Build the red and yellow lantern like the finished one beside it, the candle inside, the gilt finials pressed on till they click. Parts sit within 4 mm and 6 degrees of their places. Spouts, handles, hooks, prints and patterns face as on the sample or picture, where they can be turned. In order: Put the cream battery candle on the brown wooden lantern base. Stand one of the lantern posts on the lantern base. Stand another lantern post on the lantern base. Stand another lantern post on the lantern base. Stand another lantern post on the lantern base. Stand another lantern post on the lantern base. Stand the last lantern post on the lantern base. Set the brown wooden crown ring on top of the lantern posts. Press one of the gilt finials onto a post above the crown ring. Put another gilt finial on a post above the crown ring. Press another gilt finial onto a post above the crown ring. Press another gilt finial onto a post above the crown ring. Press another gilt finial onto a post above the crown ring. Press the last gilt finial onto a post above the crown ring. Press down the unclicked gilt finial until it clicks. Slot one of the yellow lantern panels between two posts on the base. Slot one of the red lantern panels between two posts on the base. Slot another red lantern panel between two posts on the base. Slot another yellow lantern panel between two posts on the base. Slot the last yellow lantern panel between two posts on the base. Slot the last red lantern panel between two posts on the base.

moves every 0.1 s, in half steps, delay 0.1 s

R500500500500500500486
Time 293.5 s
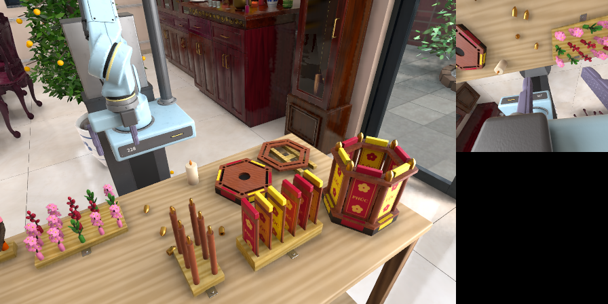C534 R437589396499600500413500450072e414490457

R505494504
R512486514
R523486531
R535496545
R545516555
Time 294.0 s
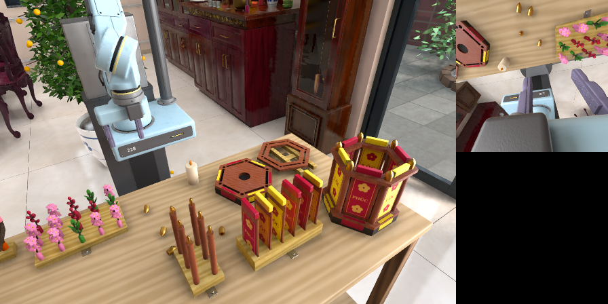C534 R442587402499600500413500450058e414488462

R551536561
R552554563
R548562561
R547564559
R547566559
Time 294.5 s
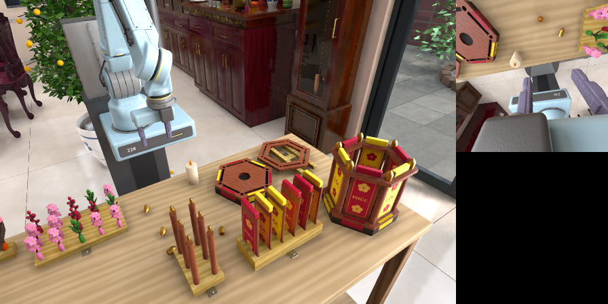C534 R455601419499600500414499450058e422490462

R548564561
R549562562
R545558555
R537554544
R523544531
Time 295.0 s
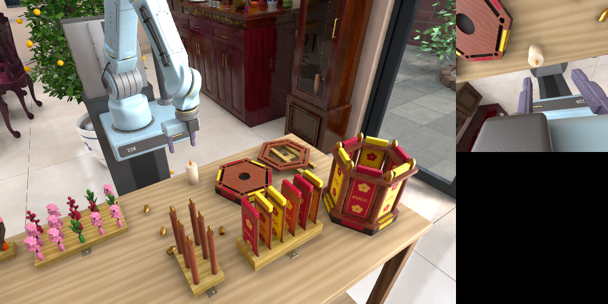C534 R467618434499600500414500450058e437496459

R511532517
R503520505
hold
R500502500
hold
hold
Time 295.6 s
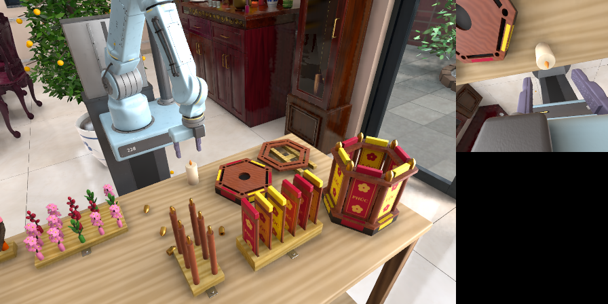C534 R469623436500600500414500450058e441498458

R500512500
R499532498500500500491
R496550497
R494560497
R494558497
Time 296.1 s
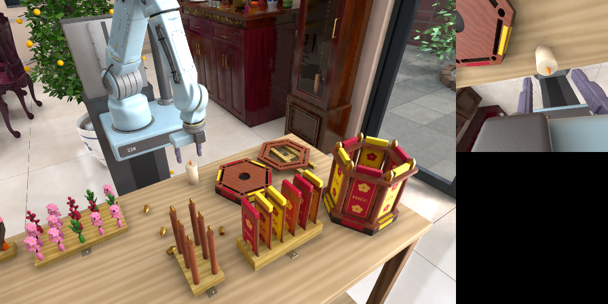C534 R468631436500600500414500450058e447505452

R496544497
R496528497
R495512496
R495504498
hold
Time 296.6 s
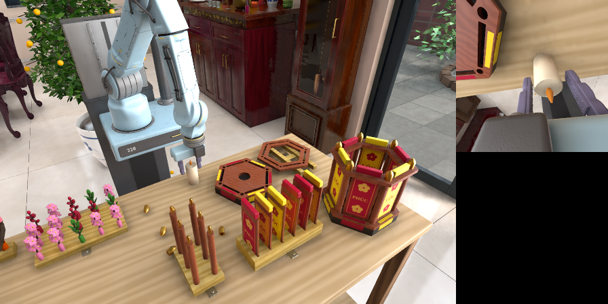C534 R467639435500600500414500450049e451510448

R500500500
R500500500500500500484
R500500500
hold
hold
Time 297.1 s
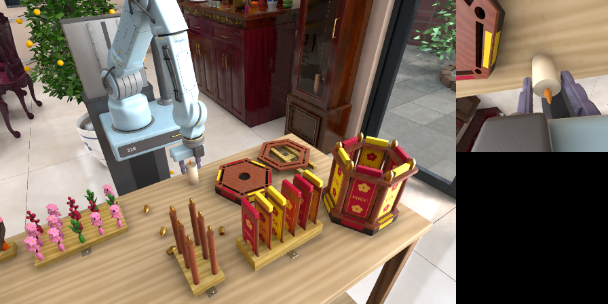C534 R467640435500600500413500450037e451510448

hold
hold
R500500500500500500495
R500490500
R500476500
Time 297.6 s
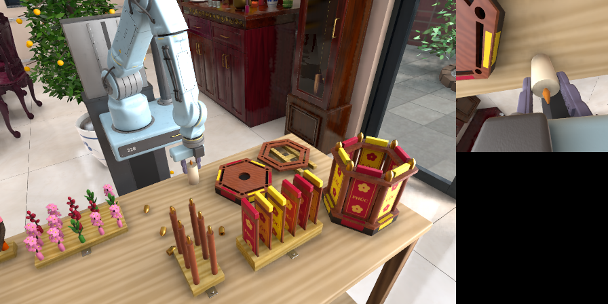C534 R467639435500600500414500450036e451509448

R508464498
R521460498
R543458495
R566458492
R584462492
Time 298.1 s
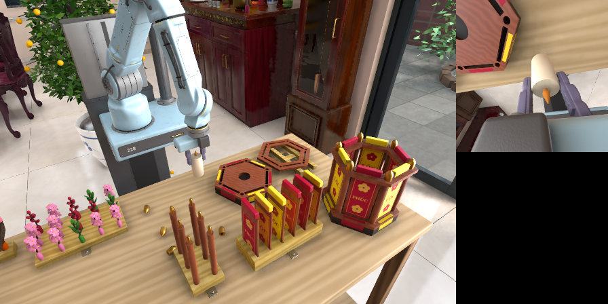C534 R476628434500600500413500450036e448503455

R593468492
R596476490
R598486489
R592498490
R578512493
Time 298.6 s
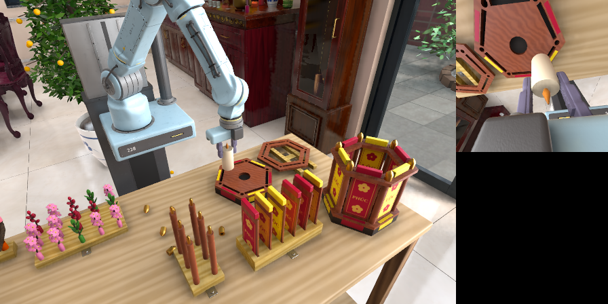C534 R502623431499600500413499450036e458509458

R555520493
R529524496
R511518499
R504508500
hold
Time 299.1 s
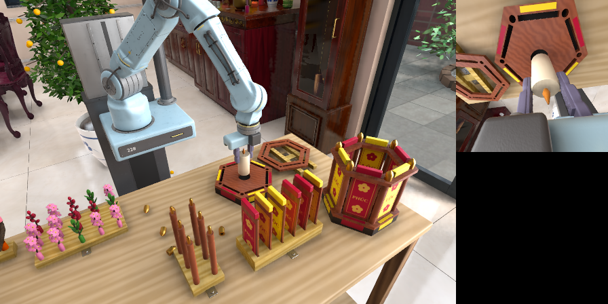C534 R510627430499600500413500450036e464515456

hold
R498502501
R498510501
R500518500
R500518500
R500512500
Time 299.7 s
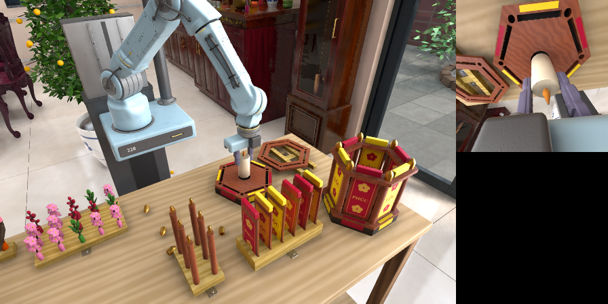C534 R510631431499600500413500450036e465516456

R500512500
R500514500
R500514500
R500510500
R500506500
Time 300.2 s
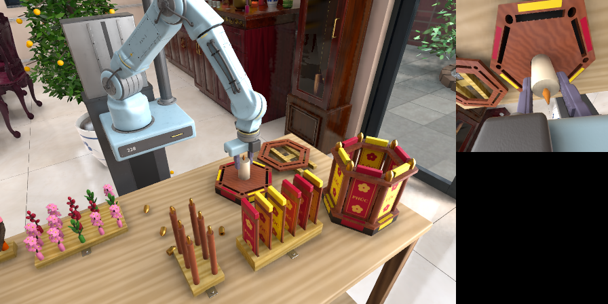C534 R510634431499600500413500450036e466518455

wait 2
R500502500
R500500500500500500510
R502500499500500500508
hold
R500500500
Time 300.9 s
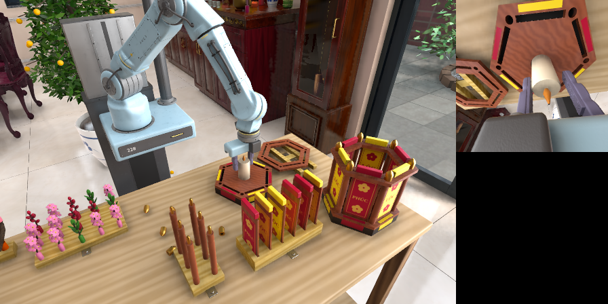C534 R510634430499600500413499450044e466518455

hold
R502496504
R504490503
R503474501
R502458499
R501446502
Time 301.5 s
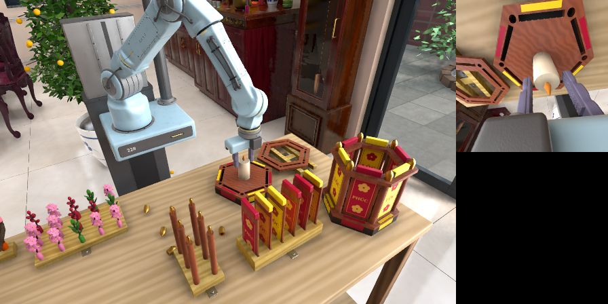C534 R511628431500600500413500450044e464515457

R499446498
R490456481
R478468458
R466472436
R459468422500500500482
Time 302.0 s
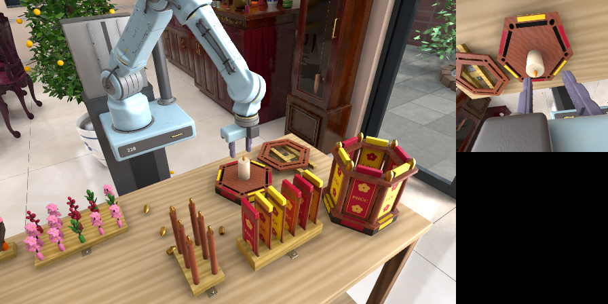C534 R506617422499600500413500450044e457510455

R452466414
R450466409
R451466408
R451468408
R451468408
